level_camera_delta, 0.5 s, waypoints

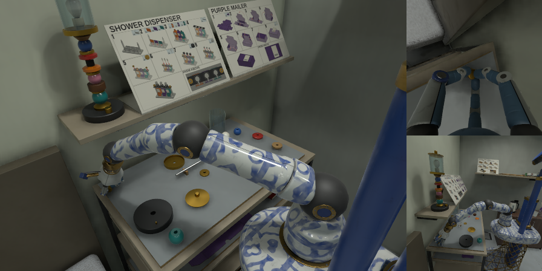R -411 697 746, -40 86 30, 16 -26 95, 11, tips 0 -15 146, 7 4 142, -14 11 146. Base. Camera 734, -3 54 84, 100 5 0

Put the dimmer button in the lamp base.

R547476464500500500489t500506497i500500500m506490495 B500500500
